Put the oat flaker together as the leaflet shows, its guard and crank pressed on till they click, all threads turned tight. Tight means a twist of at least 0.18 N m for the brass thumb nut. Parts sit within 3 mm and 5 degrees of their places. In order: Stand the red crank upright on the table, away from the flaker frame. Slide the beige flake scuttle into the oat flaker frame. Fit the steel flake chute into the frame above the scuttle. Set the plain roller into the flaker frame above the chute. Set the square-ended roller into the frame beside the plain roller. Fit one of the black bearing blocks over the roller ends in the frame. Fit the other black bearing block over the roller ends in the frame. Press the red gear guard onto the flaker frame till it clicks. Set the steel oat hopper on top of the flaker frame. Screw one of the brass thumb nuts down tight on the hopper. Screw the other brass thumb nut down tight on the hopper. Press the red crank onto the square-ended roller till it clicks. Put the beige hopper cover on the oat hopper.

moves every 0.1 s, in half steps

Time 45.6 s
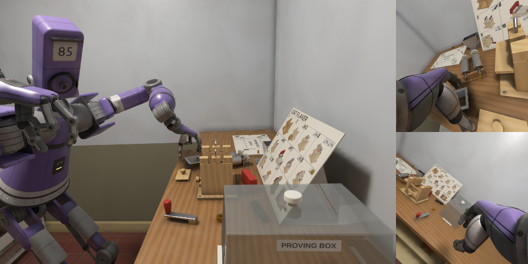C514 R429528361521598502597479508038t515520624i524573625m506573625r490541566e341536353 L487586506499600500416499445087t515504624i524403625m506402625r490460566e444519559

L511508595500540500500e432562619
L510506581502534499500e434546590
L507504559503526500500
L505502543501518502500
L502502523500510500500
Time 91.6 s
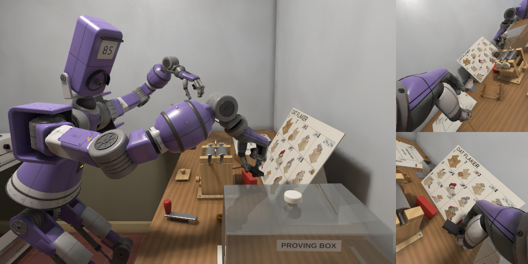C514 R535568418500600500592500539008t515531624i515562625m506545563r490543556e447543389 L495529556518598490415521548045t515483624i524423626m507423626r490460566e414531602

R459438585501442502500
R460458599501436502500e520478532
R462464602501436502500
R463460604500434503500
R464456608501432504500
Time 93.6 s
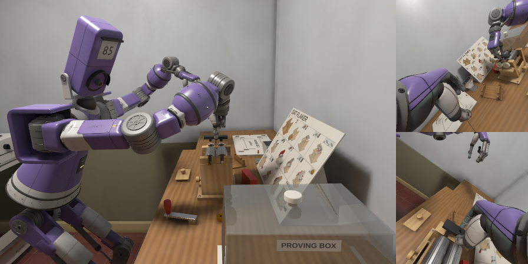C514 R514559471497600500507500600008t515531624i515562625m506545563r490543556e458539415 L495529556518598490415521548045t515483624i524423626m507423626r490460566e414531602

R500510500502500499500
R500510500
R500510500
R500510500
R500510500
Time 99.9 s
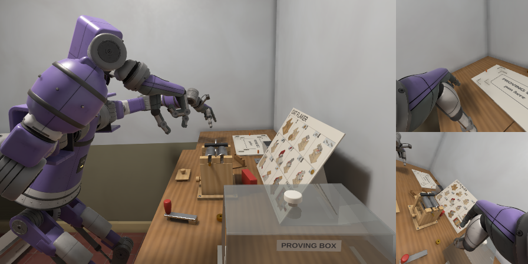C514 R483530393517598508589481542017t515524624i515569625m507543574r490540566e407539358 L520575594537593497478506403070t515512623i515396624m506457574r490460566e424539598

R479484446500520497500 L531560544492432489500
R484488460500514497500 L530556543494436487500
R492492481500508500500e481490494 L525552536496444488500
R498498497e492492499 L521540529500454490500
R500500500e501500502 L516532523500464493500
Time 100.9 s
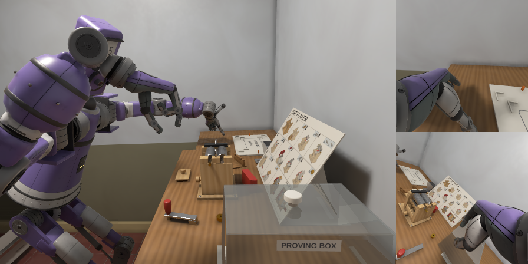C514 R480528387519598507592480534017t515524624i515569625m507543574r490540566e400537356 L528590606544588518537501407070t515512623i515396624m506457574r490460566e442544585

B500500499
L500500500 B502503494
B505509486
B508515476
B511521466
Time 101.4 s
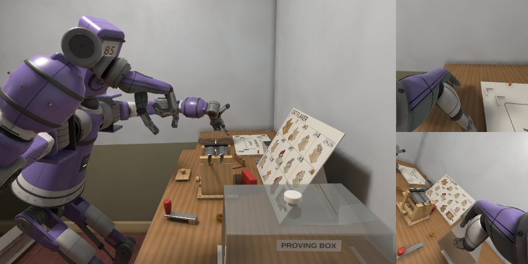C514 R478528385520598506594480529017t515524624i515569625m507543574r490540566e397537358 L537590601545588516532501405070t515512623i515396624m506457574r490460566e449544585

B514525458
B518529451
B519532447
B521535442
B522536439
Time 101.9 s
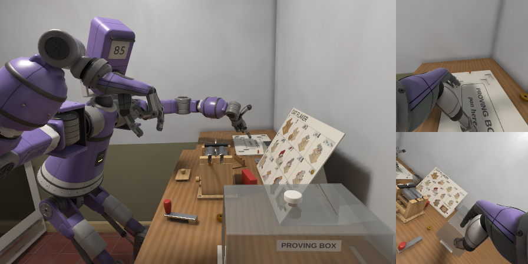C514 R469528381520598502597480510017t515524624i515569625m507543574r490540566e385537369 L569590582547588507513501401070t515512623i515396624m506457574r490460566e477544583

B521535441
B521534442
B519531446
B518529450
B515526457
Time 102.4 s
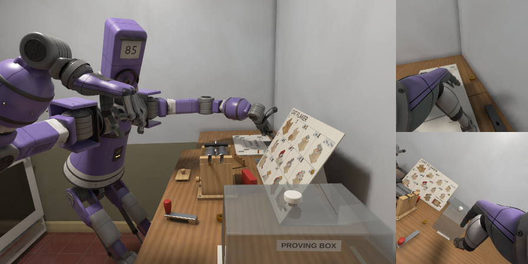C514 R460528377520598498597480491017t515524624i515569625m507543574r490540566e374537383 L597590555547588497493501400070t515512623i515396624m506457574r490460566e509544574

B512522464
B509516472
B506510482
hold
hold
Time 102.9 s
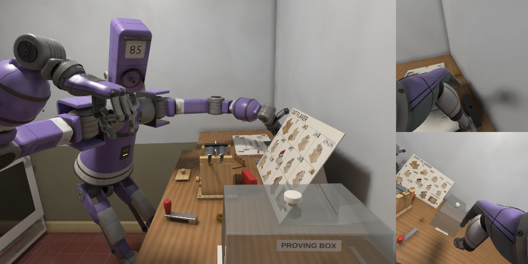C514 R456528377520598497597480484017t515524624i515569625m507543574r490540566e371537390 L606590543547588494486501401070t515512623i515396624m506457574r490460566e522544568

hold
hold
hold
L503502498
L504502495498502501500
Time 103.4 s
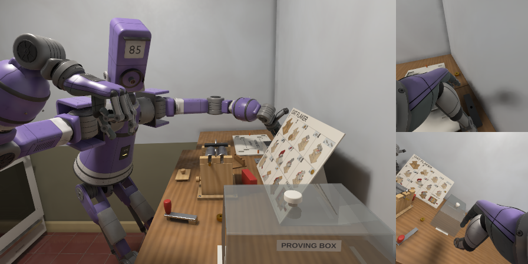C514 R456528377520598497597480484017t515524624i515569625m507543574r490540566e371537390 L606590543547588494486500401070t515512623i515396624m506457574r490460566e521544568

hold
hold
hold
L509516499
L518532497
L520542498
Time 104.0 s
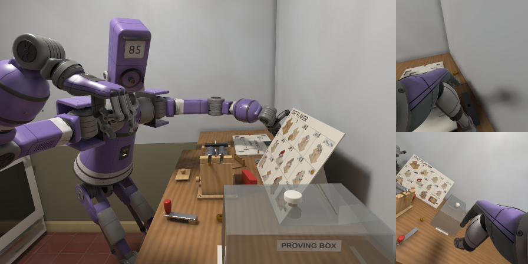C514 R456528377520598497597480484017t515524624i515569625m507543574r490540566e371537390 L608594543546588493485500401070t515512623i515396624m506457574r490460566e522546565

L518544497
L512538496
L508528497
hold
L501504502
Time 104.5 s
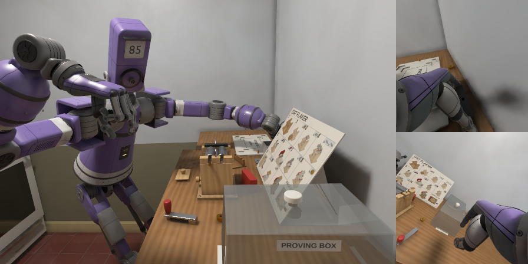C514 R456528377520598497597480484017t515524624i515569625m507543574r490540566e371537390 L611602542546588493485500401070t515512623i515396624m506457574r490460566e523550561

hold
L500500500
Lt500498501i499503501
Lt500495501i499505501
Lt500496501i500505501
Lt500493500i500504500
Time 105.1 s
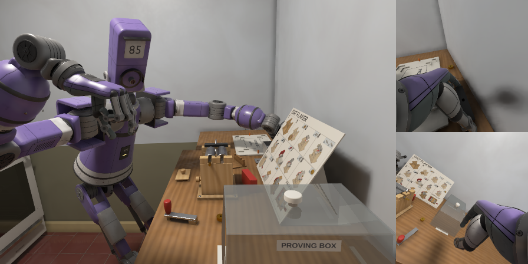C514 R456528377520598497597480484017t515524624i515569625m507543574r490540566e371537390 L611602542547588493485500401064t515507624i515401626m506457574r490460566e523550561

Li500504500
Lt500499500i500501500
Lt500494502i500508502m500500499r500500499
Lt500486503i500515503m500500497r500500497
Lt501481503i501518502
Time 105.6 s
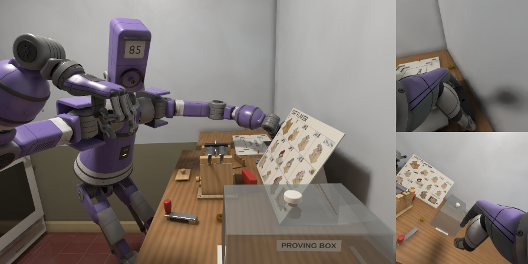C514 R456528377520598497597480484017t515524624i515569625m507543574r490540566e371537390 L611602542547588493485500401059t515504625i515404626m506456573r490460564e523550561

Lt500482502m500500497r500500497
L500500500m500500497r500500497
L500492500m500500497
L501480502m500500497r500500497
L500468500
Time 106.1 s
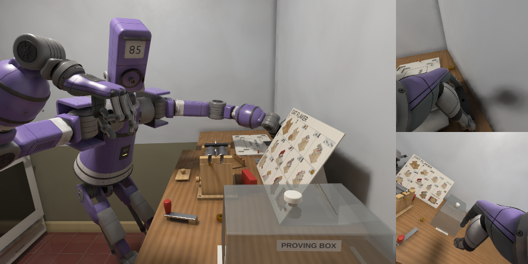C514 R456528377520598497597480484017t515524624i515569625m507543574r490540566e371537390 L611600542547588493485500401059t515504625i515404626m506456568r490460560e523549561

L500462500m500500497r500499497
L500462500
L500468500m500500497r500499498
L500480500
hold
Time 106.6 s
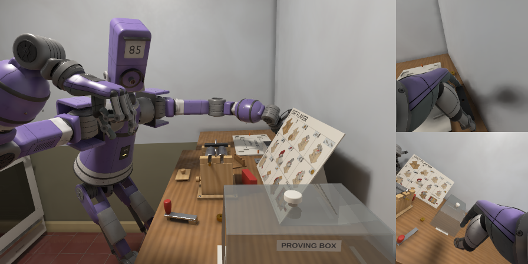C514 R456528377520598497597480484017t515524624i515569625m507543574r490540566e371537390 L611592542546588493485500401059t515504625i515404626m506456564r490458556e523546562

Lm500499499r500498499
hold
L498496497
L486480488500504500500e498484511
L472458478500510500500
L457436467500518500500
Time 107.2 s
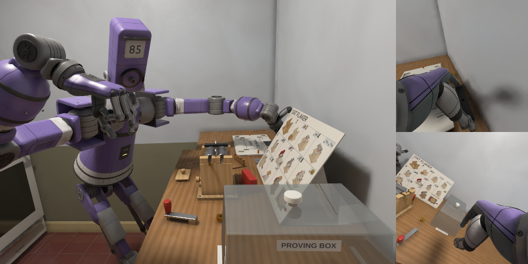C514 R456528377520598497597480484017t515524624i515569625m507543574r490540566e371537390 L608587540546588491482500402059t515504625i515404626m506455563r490456555e522543565

L447422456500522500500
L440418449500524500500
L434418444500528500500
L428424443501530502500e490470524
L424428441500534503500
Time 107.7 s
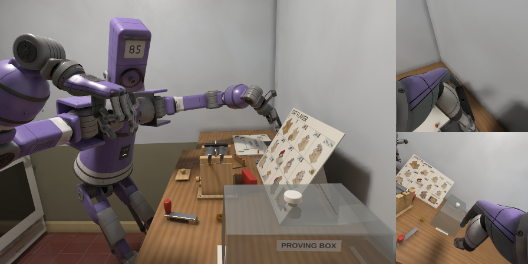C514 R456528377520598497597480484017t515524624i515569625m507543574r490540566e371537390 L592566526544588481459500409059t515504625i515404626m506455563r490456555e519536573

L419440440498536501500
L414452436498540501500
L407466433500542500500t502483502
Re502500499 L406478432501542502500e496488505
L408486428500538503500e503488490
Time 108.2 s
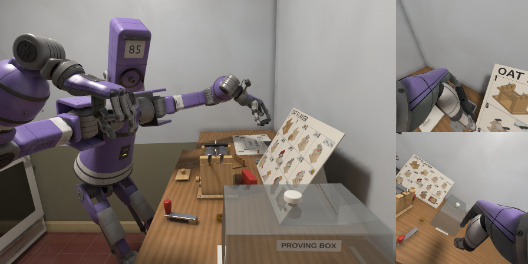C514 R456528377520598497597480484017t515524624i515569625m507543574r490540566e371537390 L568555508534588467430500429060t516504625i515404626m506455563r490456555e518533577

L408488421498534501500e509486471
L415492413498524501500e519488447
L419494408500516503500e522474426
L421496404501516502500e515450421
L420494407500518500500e504430426
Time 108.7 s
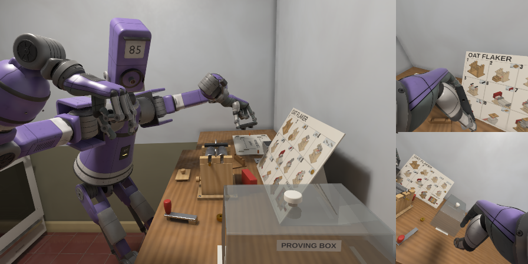C514 R456528377520598497597480484017t515524624i515569625m507543574r490540566e371537390 L545553485526588460416500445060t516504625i515404626m506455563r490456555e522526563

L421494411500526500500t499482502e502448433
L419492413498534501500e501470436
L422494413498540501500e501484438
L425494411498546501500e499488442
L433498408500548503500e500498444
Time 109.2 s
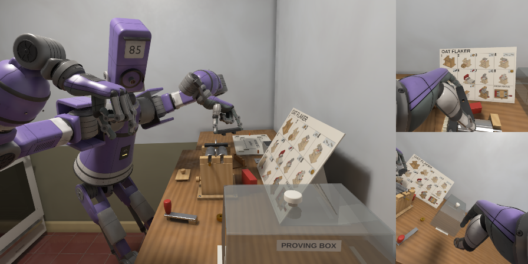C514 R456528377520598497597480484017t515524624i515569625m507543574r490540566e371537390 L523551461512588453403500474059t515504625i515404626m506455563r490456555e522517545

L444504410498548501500e500504451
L455512419498542501500
L470520436500534500500
L482528461500520500500e506530477
L495534486
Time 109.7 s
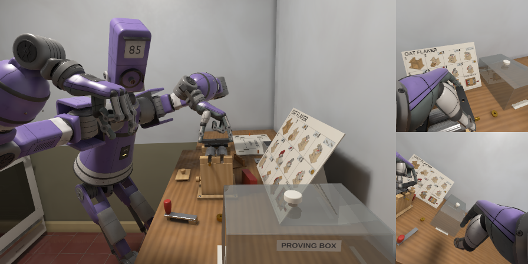C514 R456528377520598497597480484017t515524624i515569625m507543574r490540566e371537390 L512555442496588453400499507059t515504625i515404626m506455563r490456555e522520534

L500524500
L501510502497500500500
hold
hold
hold
L500504500503500500500
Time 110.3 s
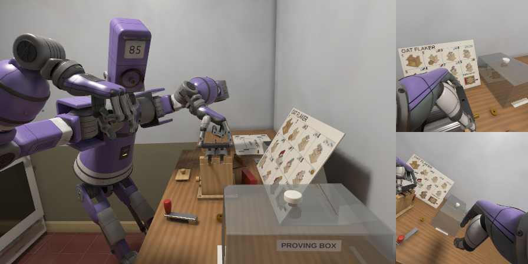C514 R456528377520598497597480484017t515524624i515569625m507543574r490540566e371537390 L512558442496587451400499508059t515504625i515404626m506455563r490456555e523523534

L500508500506500501500t501483502
L500512500504500499500
L500512500
L498512501
L498510501
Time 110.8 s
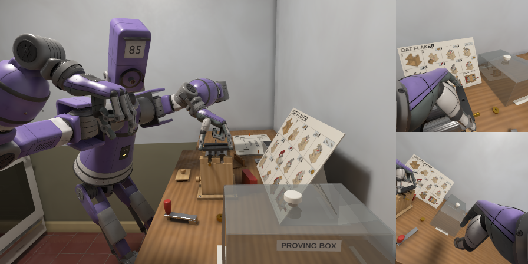C514 R456528377520598497597480484017t515524624i515569625m507543574r490540566e371537390 L512561442496589454400499508059t515504625i515404626m506455563r490456555e523524533

L500510500
L500510500
L500512500
L500512500
L500512500
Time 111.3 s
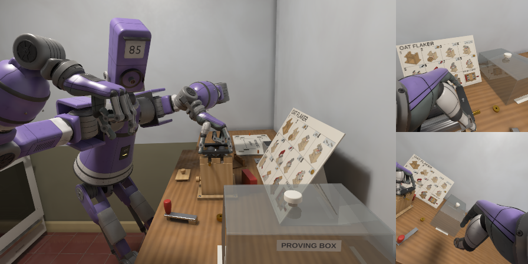C514 R456528377520598497597480484017t515524624i515569625m507543574r490540566e371537390 L512564442496589454400499508059t515504625i515404626m506455563r490456555e523526533

L500512500
L500512500
L500510500
L500506500
hold
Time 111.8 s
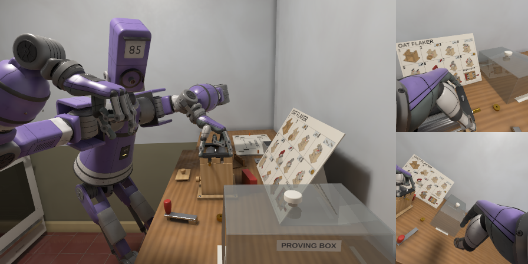C514 R456528377520598497597480484017t515524624i515569625m507543574r490540566e371537390 L512566443496589454400500507059t515504625i515404626m506455563r490456555e523527533

hold
Lt501491501i500508501
Lt500499500i499500500
Lt500501500i500499500
Lt500502500i500499500
Lt500502500i501499500
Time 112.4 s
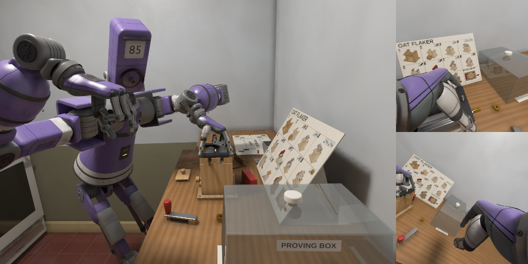C514 R456528377520598497597480484017t515524624i515569625m507543574r490540566e371537390 L512567442496589454400499507064t515507624i515402626m506455563r490456555e523527533

Lt500502500i500498500
Lt500504499i500495499m500501504r500502504
Lt500503499i500495499m500501507r500501505
Lm500501507r500501505
Lm500500506r500501505
Lt500501500i500498499m500500504r500501505
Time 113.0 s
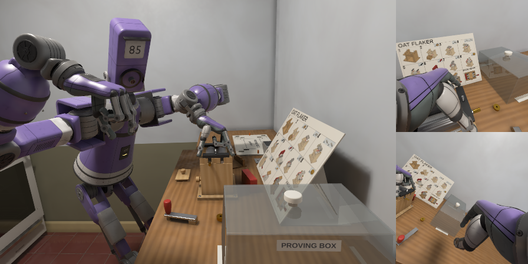C514 R456528377520598497597480484017t515524624i515569625m507543574r490540566e371537390 L512567442496589454400499507068t515511623i515398625m506457571r490458562e523527533

Lm500500503r500501504
hold
hold
L501494502
L501484504
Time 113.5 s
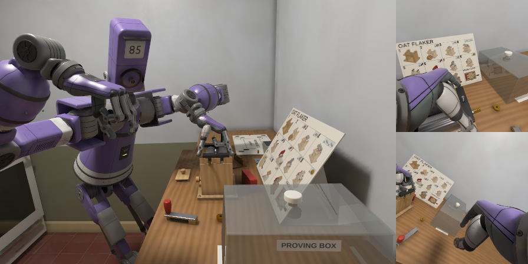C514 R456528377520598497597480484017t515524624i515569625m507543574r490540566e371537390 L512566443496589454400499508068t515511623i515400625m506457574r490459566e523527533

L500470507e496480505
L501460509e495470511
L501458509e495476506
L502460506e496482505
L500470503e497484502
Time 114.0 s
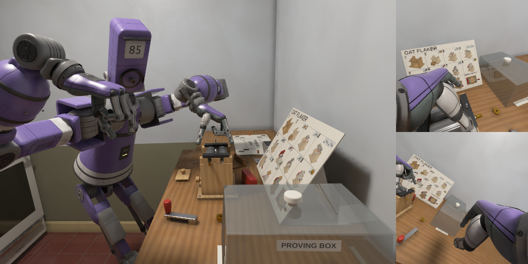C514 R456528377520598497597480484017t515524624i515569625m507543574r490540566e371537390 L512556445496589454400499507068t515511623i515400625m506457574r490459566e523522535

hold
L500498500
hold
hold
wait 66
Li500495499
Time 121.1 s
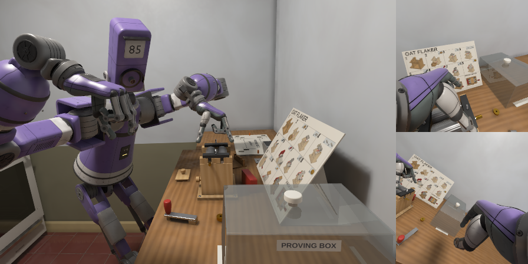C514 R456528377520598497597480484017t515524624i515569625m507543574r490540566e371537390 L512555445496589454400499508068t515511623i515399625m506457574r490459566e522521536

Lt500505498i501489496m499497509r500501504
Lt497514493i503481491m498479531r499495524
Lt500521487i505478486m498442539r497462546
Lt500519486i504484487m499421521r495425537
Li503490490m500441502r497423513
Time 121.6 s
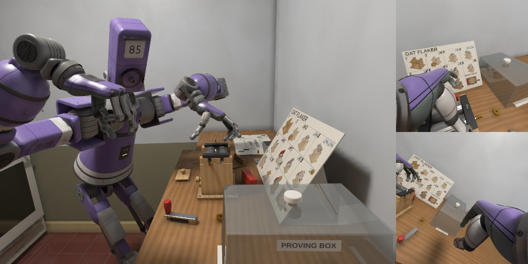C514 R456528377520598497597480484017t515524624i515569625m507543574r490540566e371537390 L512555445496589454400499508096t515534610i520374610m504388615r486404616e522521536

Lt500504495m500472494r501450492
Lm500489495r502478490
Li500499500
L508498501503496500500t500496504i500504504m500504504r501504504
L532494504506484501500t500490508i500510509m500511510r500511510
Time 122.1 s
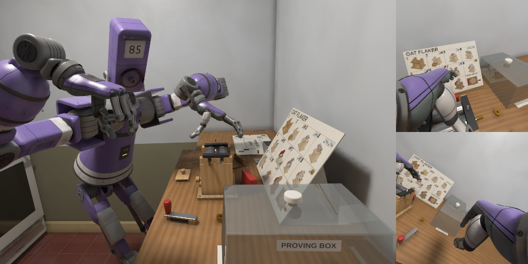C514 R456528377520598497597480484017t515524624i515569625m507543574r490540566e371537390 L513555445497589455400499505096t515534609i521373609m504374612r488373608e522521536

L553490509510468503500t500488509i500512510m500512510r500512509
L561492518512454506500t500490507i500512509r500506504
L557496526515444507500i500507504m500506503r500506504e487474468
L543504533516438509500t500496502i500504502m500504502e480454468
L527510535515436511500t500501500i500502501m500501500r500503502e473442468
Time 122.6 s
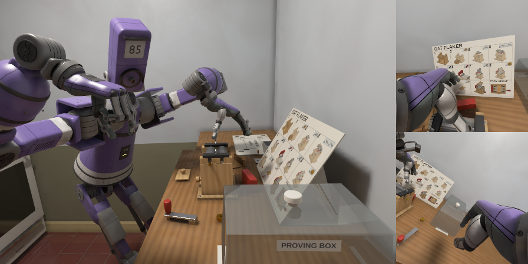C514 R456528377520598497597480484017t515524624i515569625m507543574r490540566e371537390 L527554452509594467409494459096t515521618i521386619m504386621r488385617e520515530

L523512533514434512500t500503498i500504502m500502501e470444467
L523516526512434514500i500500501m500500501e468452461
L520524511509436516500t500498501i500499500m500499500e470470450
L517536500507436517500t500492504i500503501m500502500e473490441
L522550497505436518500t500498501i500500499m500501500e476504438
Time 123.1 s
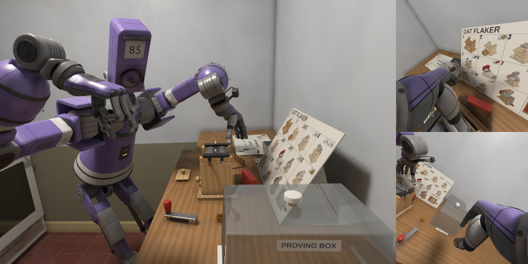C514 R456528377520598496597480484017t515524624i515569625m507543574r490540566e371537390 L533561456509598482450489414096t515519619i521389621m504387621r488386617e512505518

L529562499503438518500t500499500i500501500m500502500e488526445
L533570501501440516500t500494502i500503501m500502501e501552453
L532572504499444516500t500487504i500507503m500504501e510564461
L531566505496452512500t500502499i500497499m500498500
L523556506497462510500
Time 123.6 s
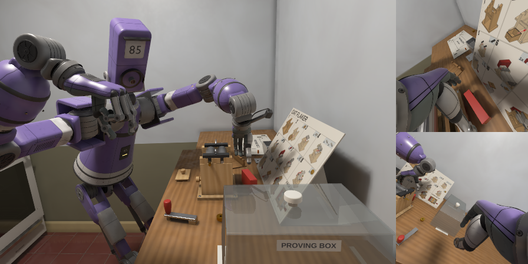C514 R456528377520598497597480484017t515524624i515569625m507543574r490540566e371537390 L541579457503599485501485401096t515514620i521390621m504388622r488386617e511517506

L518544505499470508500
L514528502499480506500
L507514500
hold
L500500500499500498500
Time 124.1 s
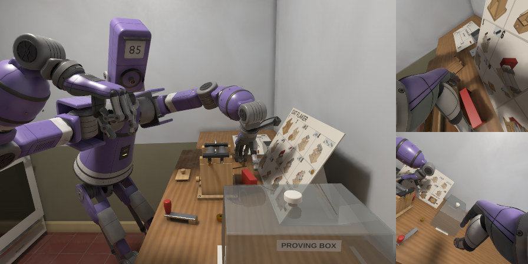C514 R456528377520598497597480484017t515524624i515569625m507543574r490540566e371537390 L543585457502599485513485402096t515519618i521387620m504386621r488386617e512524504

L500498500
hold
L500506500
L499524498
L499538496498500501500
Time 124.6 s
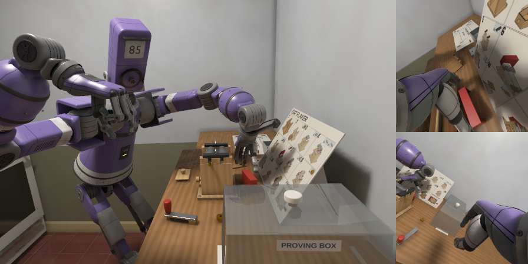C514 R456528377520598497597480484017t515524624i515569625m507543574r490540566e371537390 L543588457502599485513484402096t515519618i521387620m504386621r488386617e512525504

L501546494
L499546496
L500538497
L500524497
L500512500
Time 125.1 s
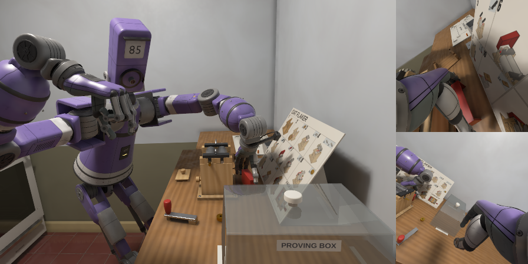C514 R456528377520598497597480484017t515524624i515569625m507543574r490540566e371537390 L543597456501599484513484402096t515519618i521387620m504386621r488386617e512531502

hold
hold
hold
Lt500498502i500505503m500505503r500504503
Lt500497502r500505503
Lt500496503i500506504m500506503r500506503
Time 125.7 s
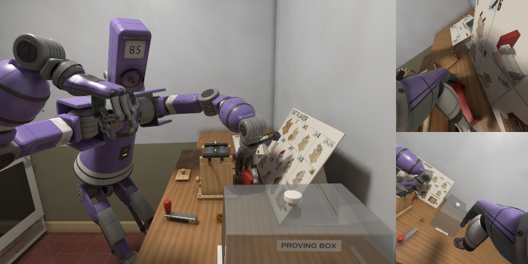C514 R456528377520598497597480484017t515524624i515569625m507543574r490540566e371537390 L543597456502599484513484402096t515517620i521391623m504391624r488390620e512531503

Lt500495503i500506503m500506502r500506502
Lt500495502i500506502m500505501r500505501
Lt501497501i500501500m500505500r500504500
Lm500505500r500505500
Lt500499500i500497499m500505500r500505500
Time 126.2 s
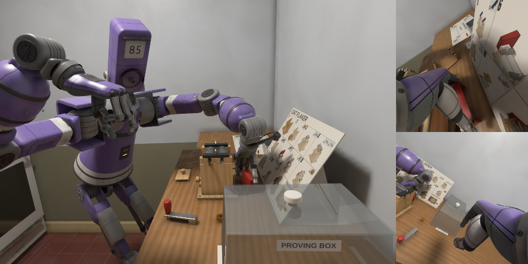C514 R456528377520598497597480484017t515524624i515569625m507543574r490540566e371537390 L543597456502599484513484402096t515514622i521394624m504398625r488398621e512531503

Lt500498501i500499500m500501501r500503500
Lt500486504i500506502m500504501
Lt500474505i499513504m500507501
Lt501468504i499515503m500510500
hold
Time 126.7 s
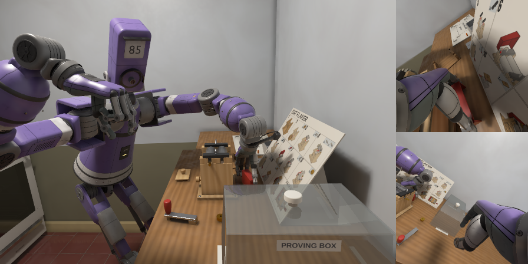C514 R456528377520598497597480484017t515524624i515569625m507543574r490540566e371537390 L543597456502599484513483402096t515511623i521397625m504398626r488400621e513531503

Lt501470504i500514503m500511500r500501500
L500500500i500512503m500512500
L500490500t500471504m500513500
L500478500
L500466500e496476498
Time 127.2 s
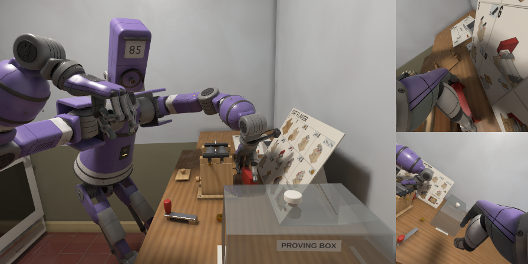C514 R456528377520598497597480484017t515524624i515569625m507543574r490540566e371537390 L543594456502599484513484402096t515510624i521397625m504398625r488401621e512530503

L500462500
L500464500
L500470500
L500484500
hold
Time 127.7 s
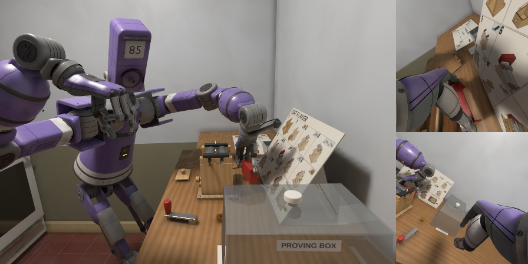C514 R456528377520598497597480484017t515524624i515569625m507543574r490540566e371537390 L543587456502599484513484402096t515510624i521397625m504398625r488401621e512525503

hold
L496476501500514500500
L492446499500532500500
L489418498500546500500
L486408500500556500500e493432529
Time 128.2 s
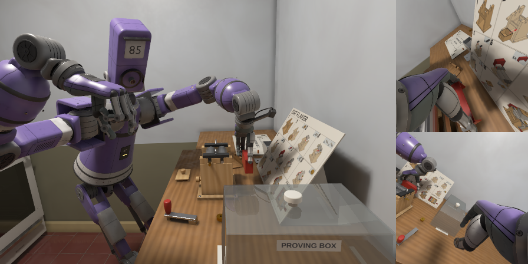C514 R456528377520598497597480484017t515524624i515569625m507543574r490540566e371537390 L541574456498599484488484402096t515510624i521397625m504398625r488401621e512518506

L486404505500562500500e492428537
L487410509500566500500e493434546
L487432519498566501500
L486452532498566501500t499472504i500512503
L473458548501566502500
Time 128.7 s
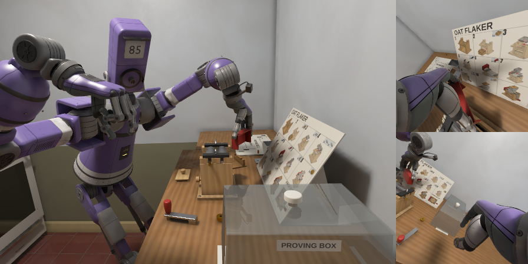C514 R456528376520598497597480484017t515524624i515569625m507543574r490540566e371537390 L536555461489599487434483427096t515510624i521397625m504398625r488401621e512503520

L458454559501564502500
L442456560498562501500e499468603
L430466557498564501500e496476598
L429490545501566502500e500494580
L435510533502566503500e512520562
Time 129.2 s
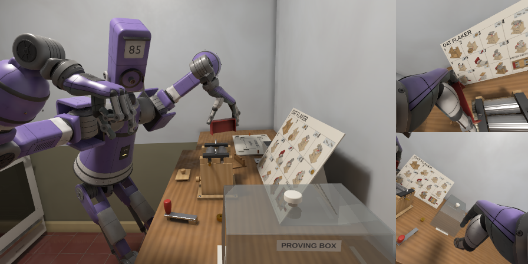C514 R456528377520598497597480484017t515524624i515569625m507543574r490540566e371537390 L520548476484599495404483477096t514510624i521397625m504398625r488401621e512496546

L454526518502562503500e520538547
L472532510500554503500
L488546504500532503500
L496560501
L499558498
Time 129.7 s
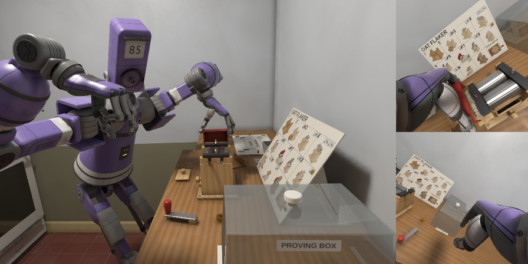C514 R456528377520598497597480484017t515524624i515569625m507543574r490540566e371537390 L514560478482598501402482508096t514510624i521397625m504398625r488401621e517505553

L500544500t501472504m500513501
L500522500
L501508502
L500500500
hold
hold
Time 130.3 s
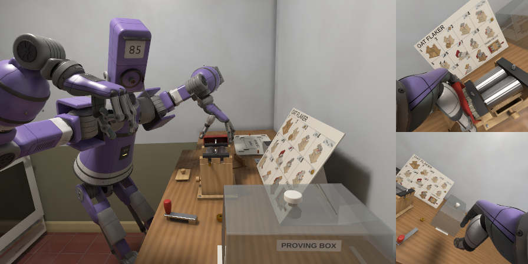C514 R456528377520598497597480484017t515524624i515569625m507543574r490540566e371537390 L515564478482598501402482508096t514510624i521397625m504398625r488401621e518508553

L500504500498500501500
L500508500496498501500
L500510500
L500510500
L500510500498500501500
